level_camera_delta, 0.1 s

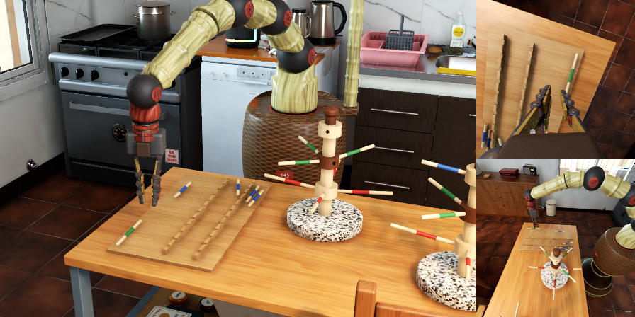R -227 687 1418, -1 100 1, -100 -1 4, 20. Base. Camera 795, 0 38 92, 100 0 0

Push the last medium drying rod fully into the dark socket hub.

R472516500498520500500 B500500500
